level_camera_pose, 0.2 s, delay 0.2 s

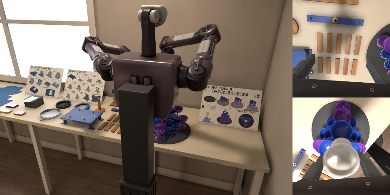R 138 515 1385, 1 100 0, 36 0 -93, 72. L -169 612 1560, 0 100 0, 94 0 -33, 110. Base. Camera 877, 0 41 91, 100 1 0
R535629596501600500536500407072 L458653640500600500594500467110 B500500500

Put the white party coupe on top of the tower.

R533633597500600500536500407064
